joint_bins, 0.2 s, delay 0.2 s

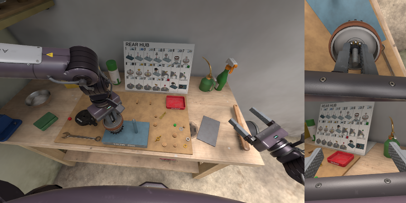R joints 37 107 -100 124 53 23 -109, 414 -334 214, 86 51 0, 51 -86 0, 110. L joints 129 47 -129 126 -68 16 -142, 390 198 164, 0 0 -100, -81 58 0, 17. Torso joints 796. Base. Camera 130 4 622, 63 5 -78, 8 -100 0

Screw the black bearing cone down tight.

128 128 128 128 128 128 128 255 129 128 128 128 128 128 115 62 128 128 128 128
